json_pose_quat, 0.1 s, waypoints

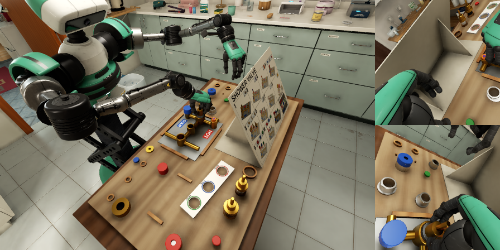R 539 46 84, 0 1 -100, 71 71 0, 24, tips 15 26 125, 25 66 126, 6 65 125, -10 43 56, -22 41 51. L 633 221 186, 0 -1 -100, -72 70 0, 47, tips 15 -16 125, 24 -78 125, 6 -78 125, -10 -40 66, -21 -39 60. Base. Camera 738 -545 604, -30 66 -69, 94 34 -8
{"right": {"position": [0.539, 0.046, 0.084], "rotation": [0.002, -0.383, -0.924, -0.003], "gripper": 0.024, "thumb": [0.015, 0.026, 0.125], "index": [0.025, 0.066, 0.126], "middle": [0.006, 0.065, 0.125], "ring": [-0.010, 0.043, 0.056], "little": [-0.022, 0.041, 0.051]}, "left": {"position": [0.633, 0.221, 0.186], "rotation": [0.001, 0.389, -0.921, 0.002], "gripper": 0.047, "thumb": [0.015, -0.016, 0.125], "index": [0.024, -0.078, 0.125], "middle": [0.006, -0.078, 0.125], "ring": [-0.010, -0.040, 0.066], "little": [-0.021, -0.039, 0.060]}, "base": [0.000, 0.000, 0.000]}

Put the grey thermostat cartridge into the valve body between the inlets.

{"right": {"position": [0.538, 0.046, 0.120], "rotation": [0.001, -0.386, -0.923, 0.001], "gripper": 0.047, "thumb": [0.015, 0.013, 0.124], "index": [0.024, 0.080, 0.125], "middle": [0.006, 0.079, 0.125], "ring": [-0.010, 0.042, 0.061], "little": [-0.021, 0.039, 0.055]}, "left": {"position": [0.631, 0.214, 0.185], "thumb": [0.015, -0.016, 0.124], "index": [0.023, -0.078, 0.125], "little": [-0.021, -0.039, 0.059]}}
